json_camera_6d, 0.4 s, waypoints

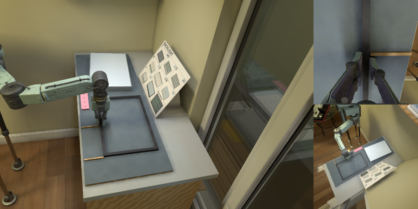R -283 83 1240, -14 77 63, -96 6 -29, 13. Base. Camera 913, 13 -77 -63
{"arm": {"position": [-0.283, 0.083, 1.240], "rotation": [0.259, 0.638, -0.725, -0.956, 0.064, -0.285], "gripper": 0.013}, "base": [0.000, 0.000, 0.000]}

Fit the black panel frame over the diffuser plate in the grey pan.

{"arm": {"position": [-0.282, 0.068, 1.231], "rotation": [0.251, 0.638, -0.728, -0.959, 0.059, -0.279], "gripper": 0.000}, "base": [0.000, 0.000, 0.000]}
